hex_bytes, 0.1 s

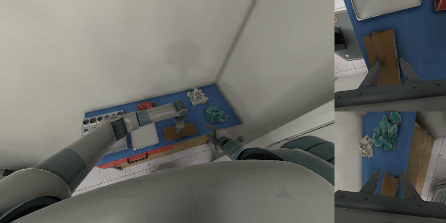R 271 738 309, -15 71 69, 15 71 -69, 61. L 65 798 356, 0 100 0, -21 0 98, 61. Base. Head -12 58. Camera 1611, 0 85 53, 100 0 0

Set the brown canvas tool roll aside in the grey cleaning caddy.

80080080080080080086F8017FF81480080080086F800800800800800
